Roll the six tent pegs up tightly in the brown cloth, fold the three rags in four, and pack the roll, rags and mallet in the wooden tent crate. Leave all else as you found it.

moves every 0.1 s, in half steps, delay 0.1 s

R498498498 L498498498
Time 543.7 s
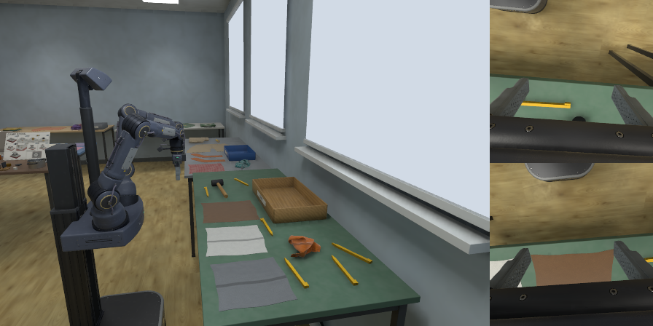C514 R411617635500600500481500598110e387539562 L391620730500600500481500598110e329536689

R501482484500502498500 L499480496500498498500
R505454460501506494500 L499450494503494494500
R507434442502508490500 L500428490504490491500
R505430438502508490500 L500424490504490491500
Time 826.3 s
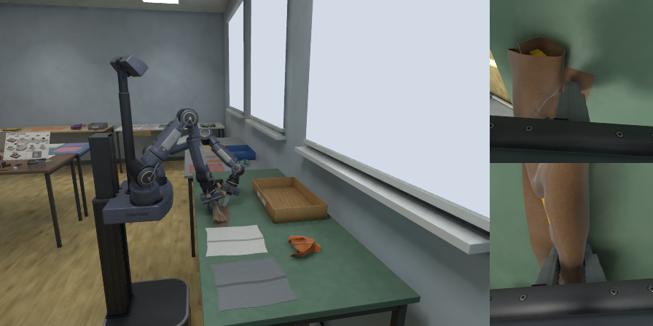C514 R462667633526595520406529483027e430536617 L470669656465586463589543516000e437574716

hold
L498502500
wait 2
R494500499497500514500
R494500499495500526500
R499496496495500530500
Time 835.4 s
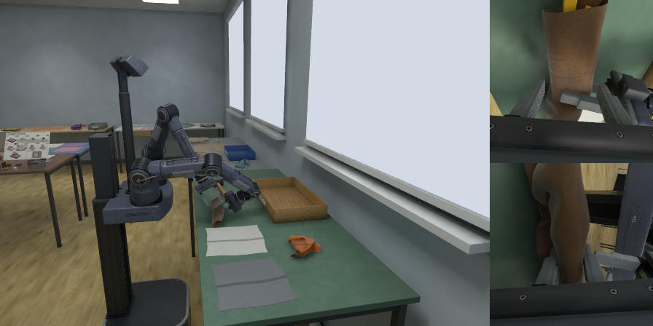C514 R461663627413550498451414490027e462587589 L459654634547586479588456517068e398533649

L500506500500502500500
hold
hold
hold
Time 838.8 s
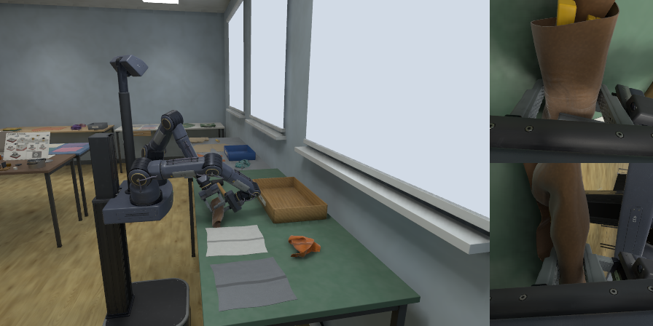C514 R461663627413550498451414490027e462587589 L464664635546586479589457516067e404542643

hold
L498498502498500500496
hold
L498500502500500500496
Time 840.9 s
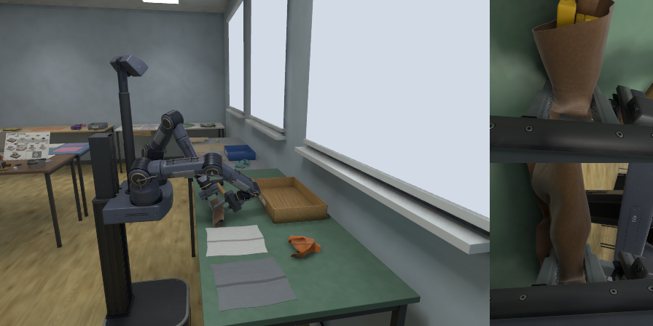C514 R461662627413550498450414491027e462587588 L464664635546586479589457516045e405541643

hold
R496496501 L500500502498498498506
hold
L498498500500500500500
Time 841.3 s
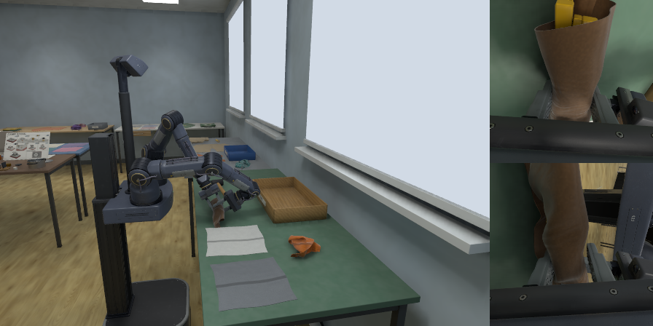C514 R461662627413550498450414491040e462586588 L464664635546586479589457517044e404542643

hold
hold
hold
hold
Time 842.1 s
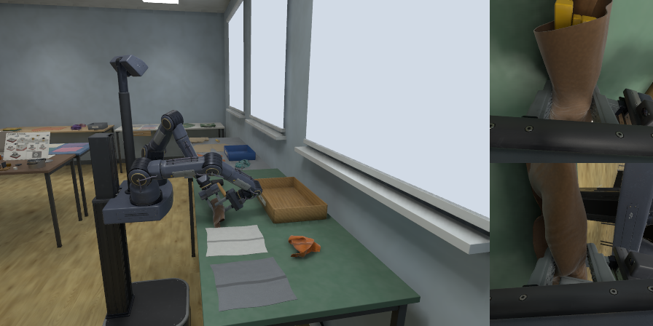C514 R464659628413550499450414491040e462587589 L464664635546586479589457517043e404542643

R525482507
R521484506500500502500e498502542 L498498502
R521486498500500498497e495484550
R517490485501500492500e493472525
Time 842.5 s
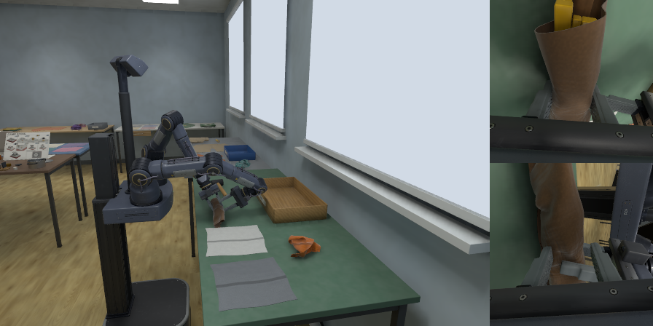C514 R470656629413549499451413491050e462588594 L464664635546586479589457517043e404542643

R512492470502500488492e496470489
R509494463503500486500
R508494465503500484495
R508494469503500482500
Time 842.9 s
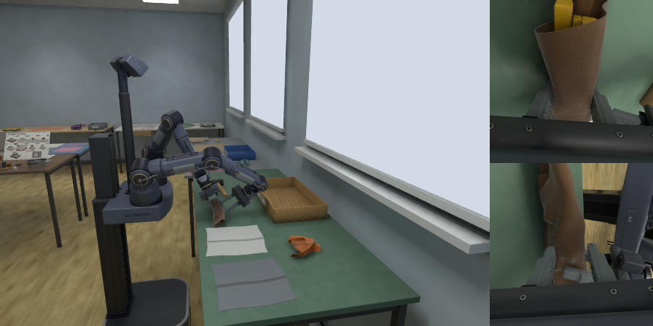C514 R473655622418557501444418490038e461581595 L464664635546586479589457517043e404542643

R506494469504500478496
R501492470505500472500
R501490472505500470496
R501488472506500469500
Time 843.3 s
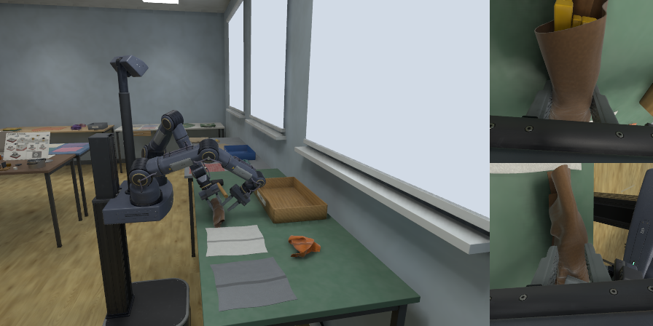C514 R475654616428570503431429487030e458571587 L464664635546586479589457517043e404542643

R502490478502500476500
R499494492500500488500
hold
hold
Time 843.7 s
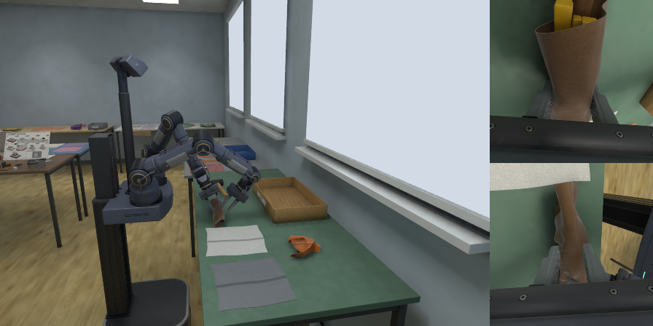C514 R475652612439579504421440486030e454560582 L464664635546586479589457517043e405542643

hold
hold
L496498501500500502500
L494502501498500512500
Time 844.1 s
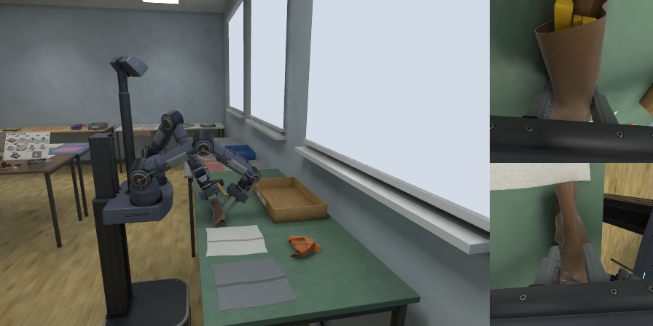C514 R475652612439579504421440486030e454560582 L464664635546586479589457517043e405542643

L492506501494500523500
L493504503493500529500
L496502501493500529500
L498498502493500527506
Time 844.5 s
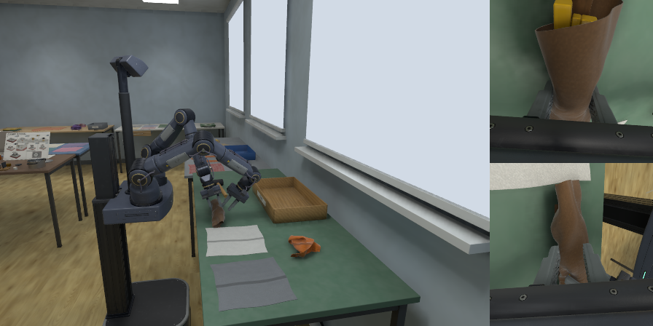C514 R475652612439579504421440486030e454560582 L463665635531592476595473518042e417539664

L496500501493500527500
L494500499495500530500
L492502499494500531500
L490500498492502531500
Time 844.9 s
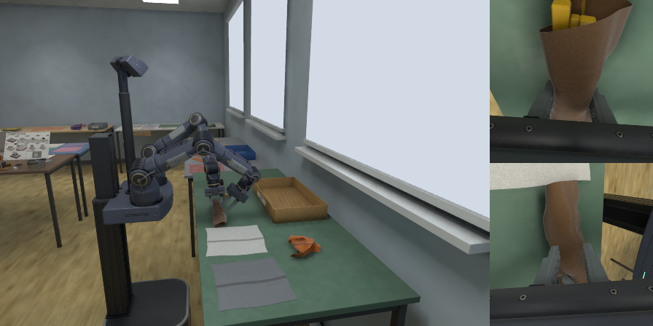C514 R475652612439579504421440486030e454560582 L462666635511596473598494519041e430549695

L490500498492500531500
L492500499493500529500
L492500499495500530500
L492498499495500530500
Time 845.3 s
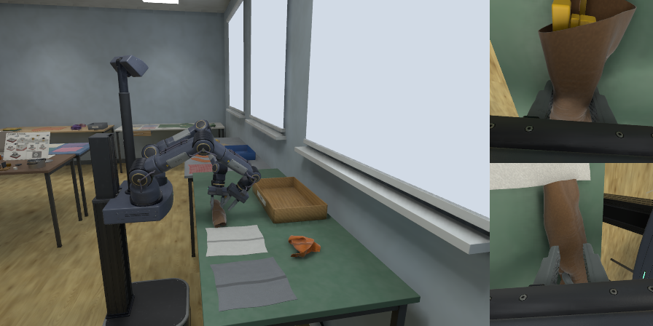C514 R475652612439579504421440486030e454560582 L461666635490594468597517519041e435561706

L492496499495500530500
L494496499493500529500
L494498499493500529500
L494498499495500530500
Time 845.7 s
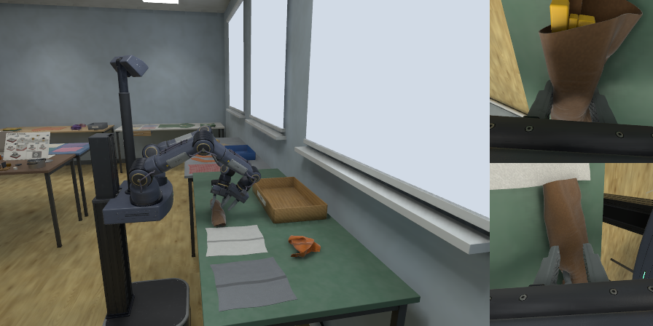C514 R475652612439579504421440486030e453560582 L460665634470588464591538517041e438571709

L492498501495500528500e512546500
L494498499497500516500e508532501
hold
hold
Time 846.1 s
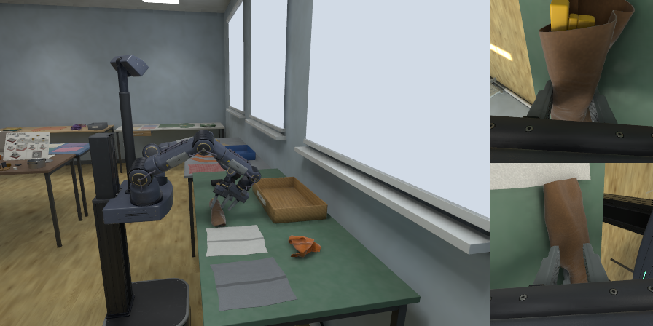C514 R475652612439579504421440486030e454560582 L459665634456581461584553516042e441579710

L498498502
hold
L498498502500500500490
hold
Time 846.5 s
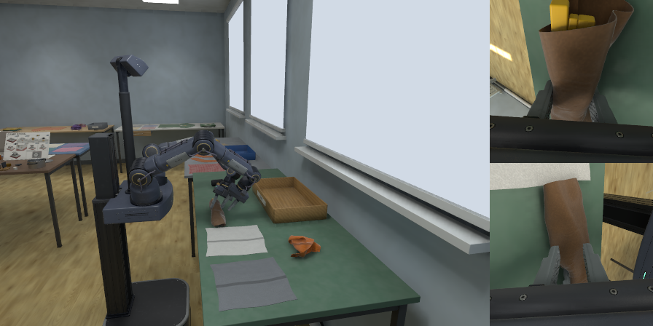C514 R475652612439579504421440486030e454560582 L459665634456581461584552516042e441580710

L496498499500500500510
L494496499500502500509
L494496499
hold
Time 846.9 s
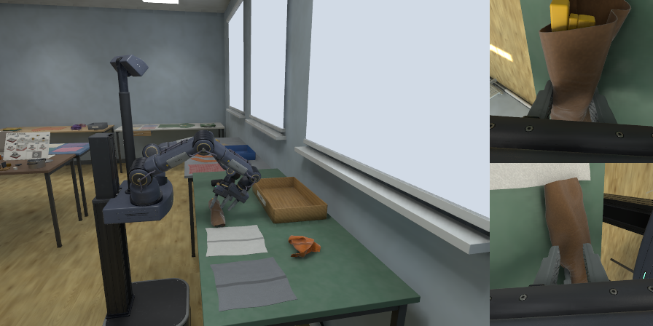C514 R475652612439579504421440486030e454560582 L459665634456581462584553515048e441579710

hold
hold
hold
hold
L508490503500498500512
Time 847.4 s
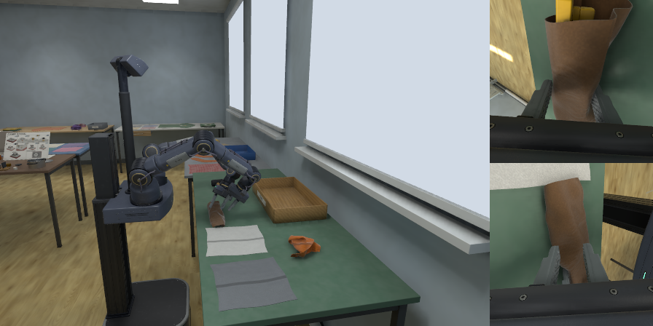C514 R475652612439579504421440486030e454560582 L459665634456581462584553515050e441579709

L517482505500498500517
L521478506
L520476504500500500517
L516474503501500496500
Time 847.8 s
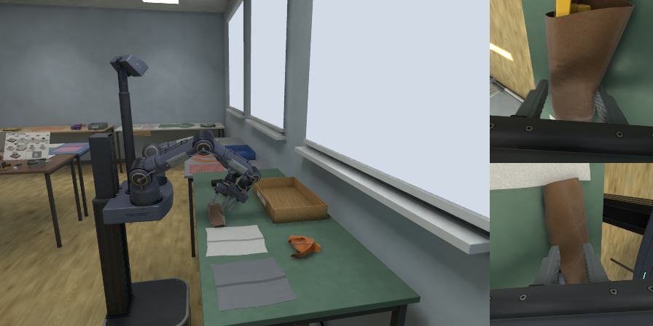C514 R475652612439579504421440486030e454560582 L462662635456581461583553516067e440579709

L513472504501500492500
L511472506502500490500
L509472508502500490500
L502472511503500486500
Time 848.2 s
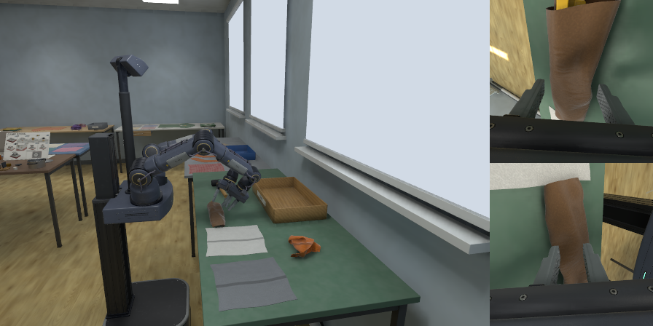C514 R475652612439579504421440486030e454560582 L466657636460583462586549517069e439575709

L497472514503500484500
L495474515503500484500
L497474516503500484500
L498482510
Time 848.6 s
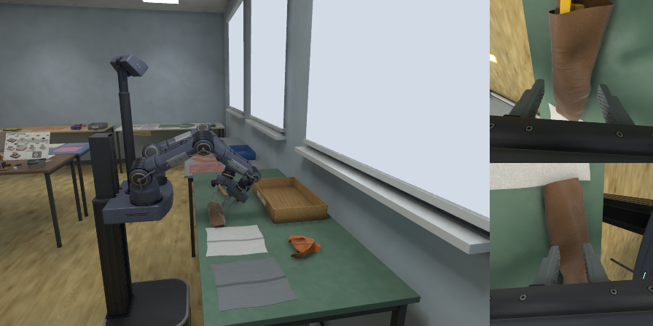C514 R475652612439579504422440486030e454560582 L466651638469588464590539517069e436567712

L497492504501500496500
hold
hold
R495490505497512493500 L495492515504486499497
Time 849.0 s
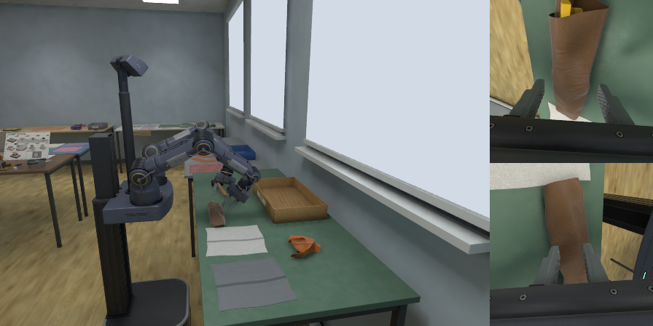C514 R475652612439579504422440486030e454560582 L466649639473589464592535518069e434563713

R490482510494526487503 L493484527509472498495
R489476514493534482500 L490480535511466498500
R489478514493534484500 L490480533511468498500
R492478513493534484500 L492482533511466498497
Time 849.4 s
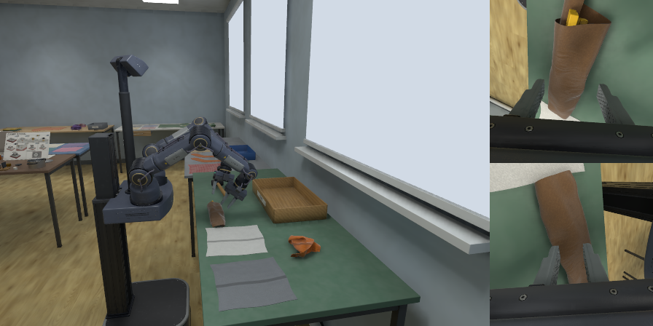C514 R474650614446584510416446500030e450553580 L465647644480592465588532534065e430557716

R492478513493532484500 L492480533511466498495
R492478513493532482500 L490480533509468498500
R492480513493532482500 L490480535509468498497
R490478510493532484500 L489480537511466498500
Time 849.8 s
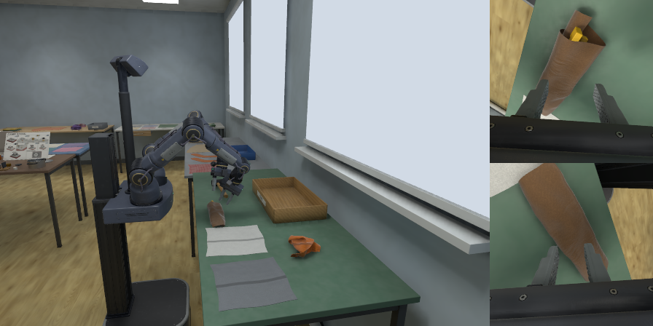C514 R473645617460590517413457524033e442543578 L463643651490594468577528557059e422547718

R490478510495532485503 L490482535511468498500
R490478510492532486500 L490482533511468498500
R490478512490534488504 L488480532511466498496
R487478514490534490500 L486480532512466502500
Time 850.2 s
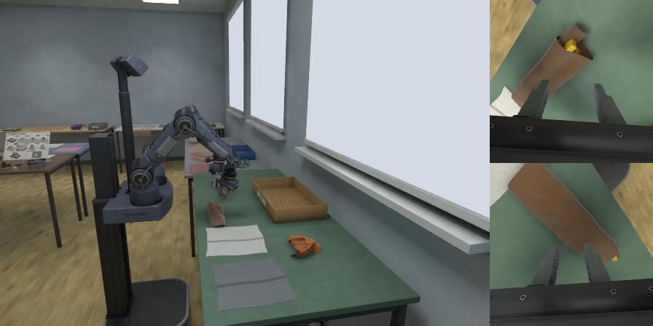C514 R471641619475595520418468547035e433534578 L462639658498597474561522576056e414538718

R483478515489534492500 L484482532511466504500
R483478515489534494500 L484482532509468504500
R483478515489534496500 L484480532509468504496e474482499
R483476515487534496500 L482480531509468506500
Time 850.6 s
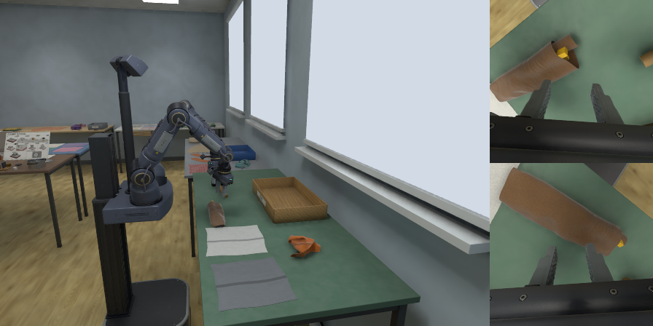C514 R468637622486597517431478569037e426528581 L459635665502598482540516590052e407532716

R483476515487534496503 L482482531511466506500
R483478515489534494500 L482482531511466504500
R481478515489536494504 L484480532509466504496
R481478515489534494500 L482480531509468504500
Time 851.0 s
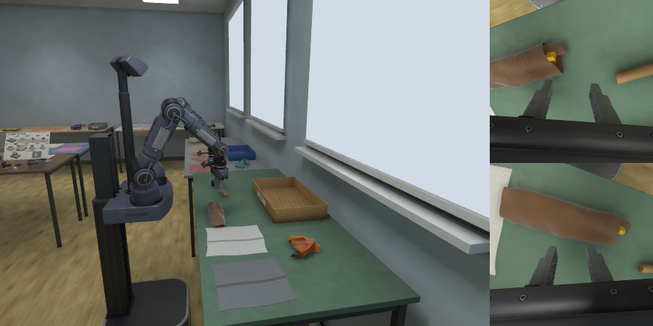C514 R465632625493599511450487585037e419523585 L456631672502599490516510598048e401528715

R481478515487534496500 L482480531511468506500
R481476513487536496500 L482480531511466506500
R482478511489532496500 L484482530509468504500
R488486508492520497500 L489488518506480501500
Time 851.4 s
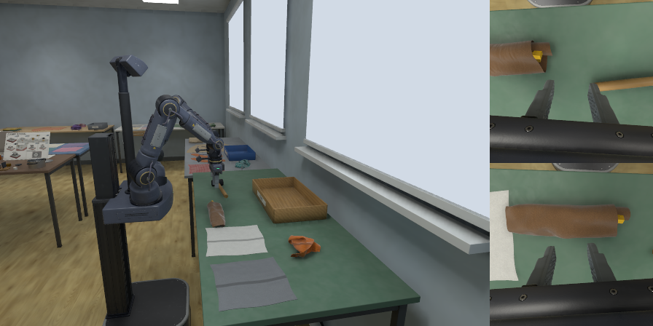C514 R461627628498600503473497596041e413520590 L452627679500600497491503600044e396524713

L493496505502494500497
R498498500500502500500 L498500500
hold
L498498500
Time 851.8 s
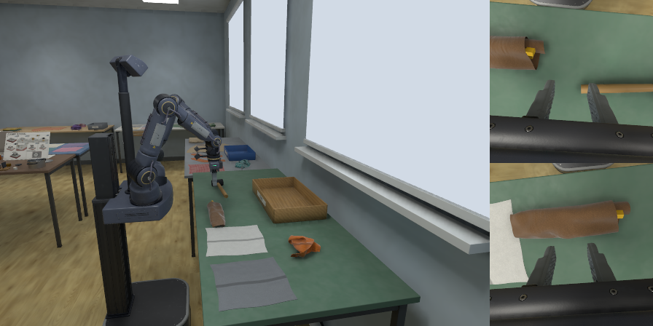C514 R460626629500600500482500598041e411519591 L451626681500600500482500598041e394523713

R498500500
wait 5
L498498498
hold
hold
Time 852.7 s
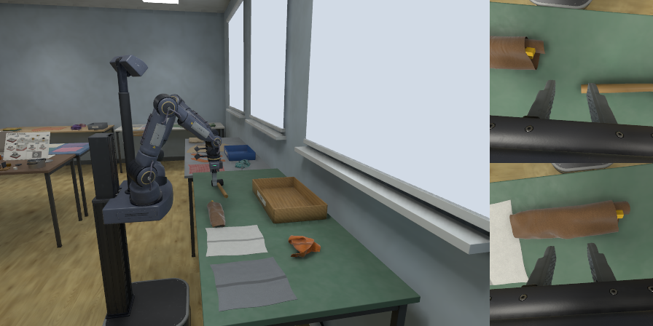C514 R460626629500600500482500598041e411519591 L451626681500600500482500598041e394523713

hold
R498504500500484500507 L498500500
R498510500500468500514
R498514500500462500500
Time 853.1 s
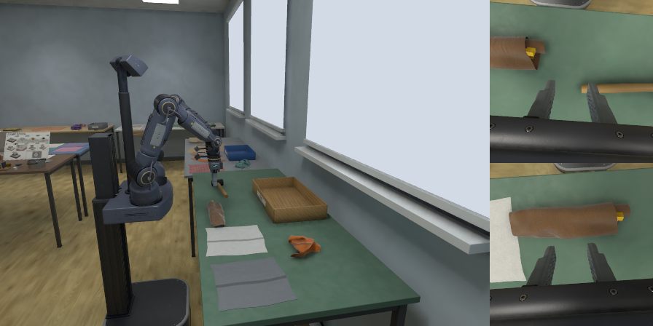C514 R460626630500600500474500597041e411519591 L451626681500600500482500598041e394523713

R498514502500464500520
R498512502500462500500
R498512500500462500511
R498512500500462500500
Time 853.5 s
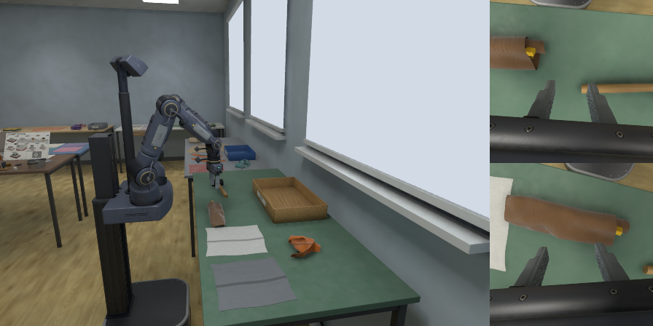C514 R460629630500600500449500586067e414521591 L451626681500600500482500598041e394523713

R500512500500464500507
R500512500502464500500
R498514502502462498506
R498514502500462498500
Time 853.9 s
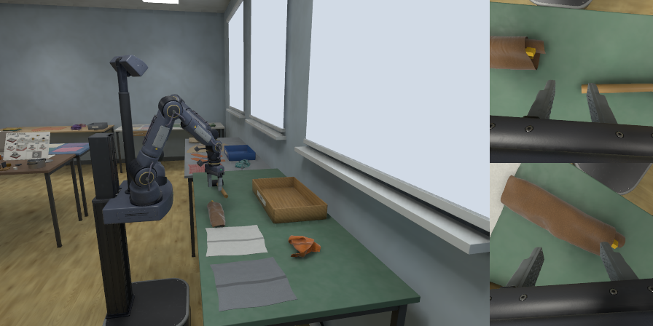C514 R460632630499600500427499569080e417522590 L451626681500600500482500598041e394523713

R498512502500464500504
R500514502504464499500
R500518502506464499504
R498518502506464499500
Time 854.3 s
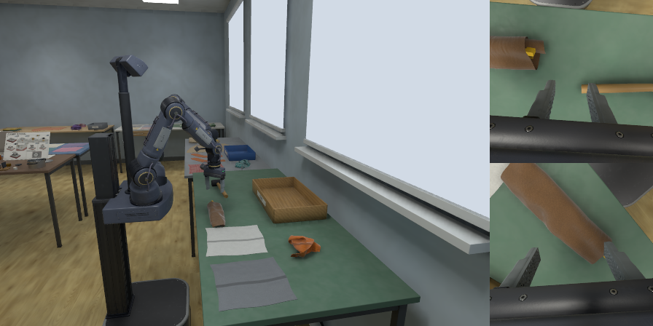C514 R460636630500600502411499546088e419523589 L451626681500600500482500598041e394523713

R497518504509464498504
R497518504509464498500
R499518504507462497504
R499518506506462499500
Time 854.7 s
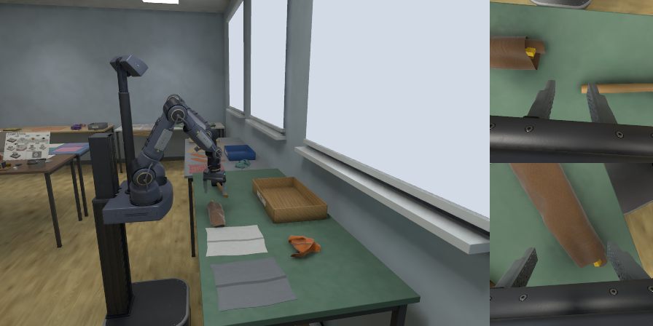C514 R460640631500600508402498520096e423525586 L451626681500600500482500598041e394523713

R497516504508464499504
R497518504508464499500
R497520504507466497500
R498528502507474497500
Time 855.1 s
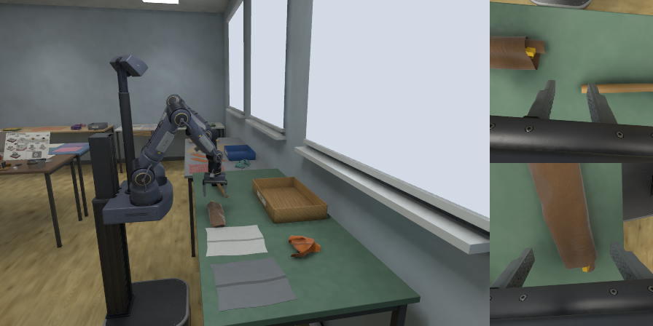C514 R460644632498599513400499493100e427528583 L451626681500600500482500598041e394523713

R498540502504482499500
R498552502502490500500
R498556500
R498538500
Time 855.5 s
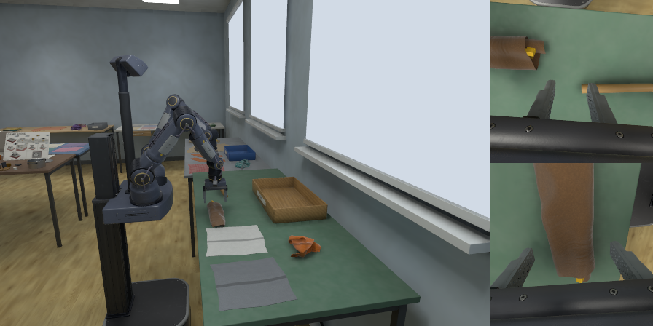C514 R460654633496599515402499481100e433533584 L451626681500600500482500598041e394523713

hold
L498498500
hold
hold
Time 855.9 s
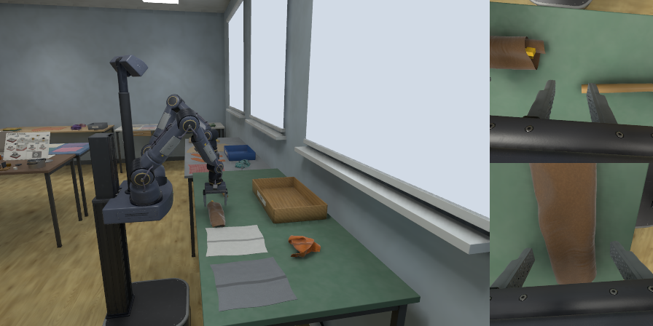C514 R460657633497599515402500481100e436536585 L451626681500600500482500598041e394523713

R498504500
R498508500
R498510500
R500510500
R500510498
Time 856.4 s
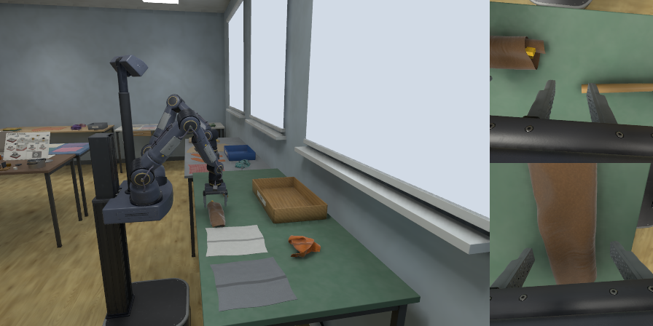C514 R460659633497599515402499481100e437537586 L451626681500600500482500598041e394523713

R498512498
R498512500
R498510500
R498510500
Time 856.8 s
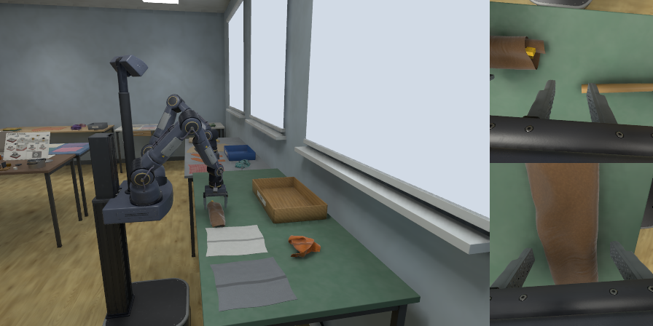C514 R460661633497599515402499481100e439538587 L451626681500600500482500598041e394523713

R498510500
R498510500
R498510500
R498510500
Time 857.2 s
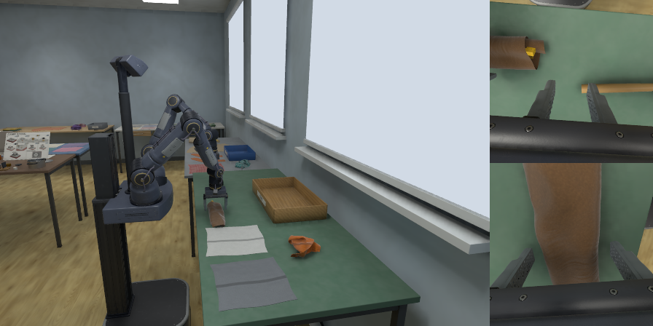C514 R460664633497599515402500481100e440539588 L451626681500600500482500598041e394523713

R498510500
R498510500
R498512500
R498512500498500498500
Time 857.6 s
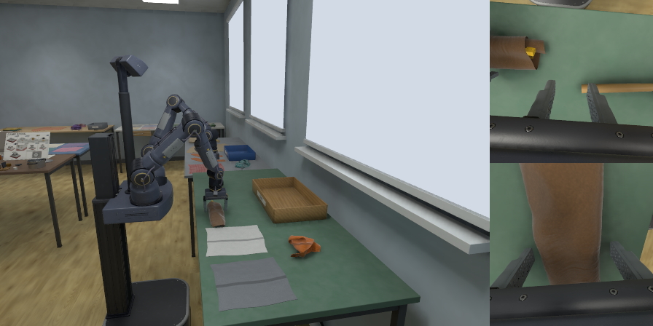C514 R460666633497599515402500481100e441541589 L451626681500600500482500598041e394523713

R498510500
R498510500
R498508498
hold
